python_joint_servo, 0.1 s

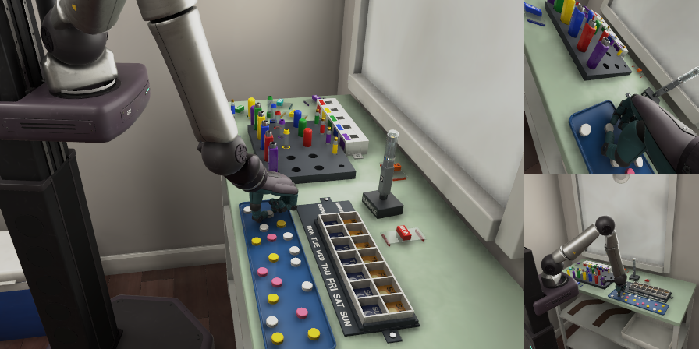R joints 42 57 12 111 80 30 -158, 450 -91 4, 3 4 -100, 70 71 5, 6, tips 18 30 106, 19 59 108, 6 43 74, -10 40 66, -22 39 60. Torso joints 796. Base. Camera 494 -868 571, -7 86 -51, 100 8 -1
arm.servo_j([0.741, 0.994, 0.217, 1.945, 1.392, 0.518, -2.763])
arm.gripper.move(0.006)
arm.move_thumb(0.018, 0.030, 0.106)
arm.move_index(0.019, 0.059, 0.108)
arm.move_middle(0.006, 0.043, 0.074)
arm.move_ring(-0.010, 0.040, 0.066)
arm.move_little(-0.022, 0.039, 0.060)
torso.move(0.796)
base.move(0.000, 0.000, 0.000)

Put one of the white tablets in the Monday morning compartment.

arm.servo_j([0.741, 0.996, 0.217, 1.945, 1.393, 0.518, -2.765])
arm.gripper.move(0.003)
arm.move_thumb(0.018, 0.033, 0.105)
arm.move_index(0.019, 0.059, 0.107)
arm.move_middle(0.006, 0.043, 0.071)
arm.move_ring(-0.010, 0.040, 0.063)
arm.move_little(-0.021, 0.039, 0.057)
